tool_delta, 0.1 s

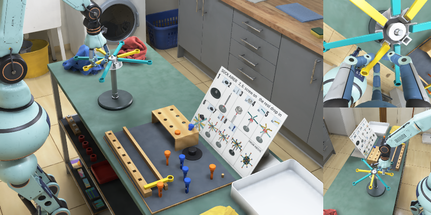R -285 917 1713, 3 100 6, 63 2 -78, 20, tips 0 -15 146, 16 11 146, -18 9 146. Base. Camera 1158, 0 56 83, 100 0 0

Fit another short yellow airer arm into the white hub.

R502500498500494500485t500506497i496492497m499495500 B500500500
